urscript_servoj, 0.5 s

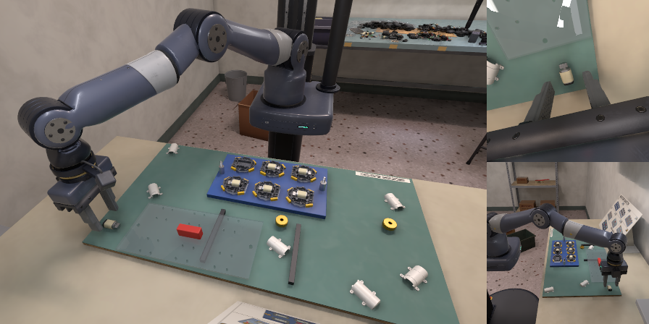R joints 25 78 18 1 84 63, 680 -284 50, 1 1 -100, 100 4 1, 45. Torso joints 473. Base. Camera 938 106 476, -74 -22 -63, -27 96 -3
servoj([0.4340, 1.3529, 0.3137, 0.0136, 1.4718, 1.0931])
rq_move(152)
set_torso([0.473])
set_base([0.000, 0.000, 0.0000])

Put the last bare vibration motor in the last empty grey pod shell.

servoj([0.4311, 1.3634, 0.3501, 0.0121, 1.4263, 1.1129])
rq_move(182)
set_base([0.000, 0.000, -0.0001])
